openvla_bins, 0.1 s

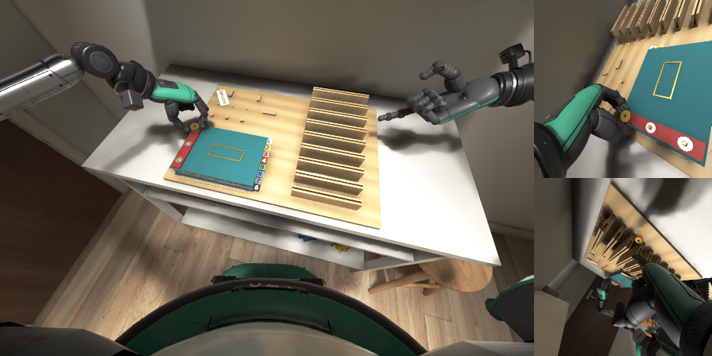R 290 -191 394, -94 -31 -12, -26 44 86, 56, tips 17 21 106, 27 143 97, 6 40 64, -10 38 59, -21 38 54. L -199 -142 518, 0 51 86, -82 49 -29, 27, tips 15 -27 124, 24 -69 126, 6 -68 125, -10 -41 57, -22 -41 52. Base. Head 1 52. Camera 447, 0 -50 -87

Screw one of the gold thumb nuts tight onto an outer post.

128 128 128 128 128 128 147 128 128 128 128 128 128 128 128 128 128 128 128 128 128 128 128 128 128 128 110 99 74 128 128 128 128 128 128 128 128 128 128 128 128 129 130 129 128 128 128 128 128
